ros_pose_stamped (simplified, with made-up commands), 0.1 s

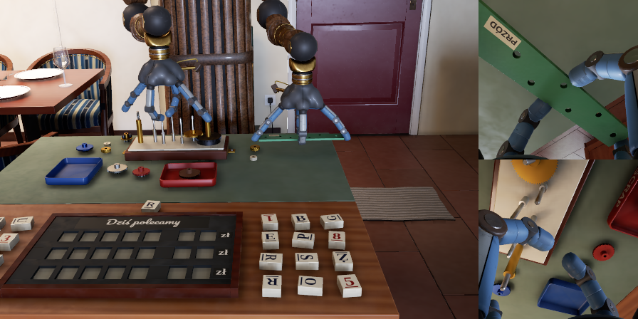R 539 -108 887, 0 0 -100, 89 -46 0, 21, tips 0 -20 162, 146 0 158, 0 20 162, -144 0 159. L 544 296 804, 0 0 -100, -100 8 0, 35, tips 0 30 163, 139 0 164, 0 -25 163, -137 0 164. Base. Camera 2003 87 1337, -93 1 -37, 3 100 -3
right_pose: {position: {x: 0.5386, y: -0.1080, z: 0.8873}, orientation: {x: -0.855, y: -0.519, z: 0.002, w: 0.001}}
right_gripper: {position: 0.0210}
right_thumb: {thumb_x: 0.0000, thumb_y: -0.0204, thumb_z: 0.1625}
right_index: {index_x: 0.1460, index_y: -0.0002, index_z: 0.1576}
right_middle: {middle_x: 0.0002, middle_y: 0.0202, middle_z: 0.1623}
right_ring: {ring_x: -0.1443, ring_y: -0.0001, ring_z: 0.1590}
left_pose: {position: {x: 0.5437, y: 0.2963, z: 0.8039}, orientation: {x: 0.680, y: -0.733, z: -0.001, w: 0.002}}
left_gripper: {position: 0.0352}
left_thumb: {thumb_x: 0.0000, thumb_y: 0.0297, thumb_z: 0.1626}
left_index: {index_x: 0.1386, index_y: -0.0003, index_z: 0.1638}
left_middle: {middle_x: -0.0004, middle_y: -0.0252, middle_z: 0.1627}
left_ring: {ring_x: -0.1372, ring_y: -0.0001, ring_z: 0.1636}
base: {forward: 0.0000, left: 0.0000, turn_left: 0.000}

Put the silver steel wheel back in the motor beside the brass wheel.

right_pose: {position: {x: 0.5680, y: -0.1490, z: 0.8718}, orientation: {x: -0.889, y: -0.458, z: 0.001, w: -0.001}}
right_gripper: {position: 0.0211}
right_thumb: {thumb_x: 0.0000, thumb_y: -0.0202, thumb_z: 0.1624}
right_index: {index_x: 0.1454, index_y: -0.0002, index_z: 0.1587}
right_middle: {middle_x: 0.0002, middle_y: 0.0204, middle_z: 0.1623}
right_ring: {ring_x: -0.1453, ring_y: -0.0001, ring_z: 0.1582}
left_pose: {position: {x: 0.5435, y: 0.2965, z: 0.8044}, orientation: {x: 0.680, y: -0.733, z: -0.002, w: 0.002}}
left_gripper: {position: 0.0203}
left_thumb: {thumb_x: 0.0000, thumb_y: 0.0146, thumb_z: 0.1526}
left_index: {index_x: 0.1308, index_y: -0.0003, index_z: 0.1696}
left_middle: {middle_x: -0.0010, middle_y: -0.0002, middle_z: 0.1437}
left_ring: {ring_x: -0.1298, ring_y: 0.0000, ring_z: 0.1688}
base: {forward: 0.0001, left: 0.0001, turn_left: 0.000}
